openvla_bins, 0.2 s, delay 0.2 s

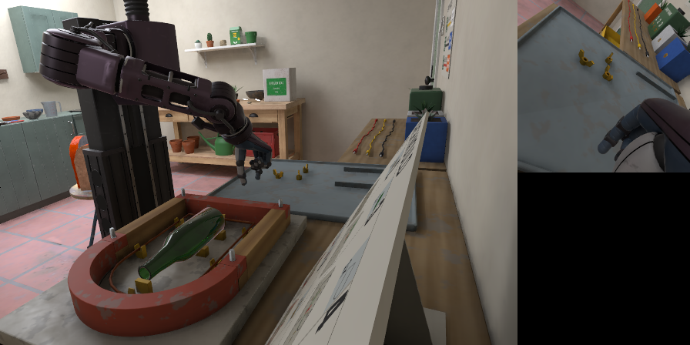R -17 11 764, 2 96 30, 65 -24 72, 20, tips 13 15 105, 13 60 106, 6 37 63, -9 34 56, -18 33 50. Base. Camera 321, -6 -95 -29

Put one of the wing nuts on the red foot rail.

141 123 149 130 161 139 41 128 130 128 128 128 128 128 128 128 128 128 128 128 128 128 128 128 128
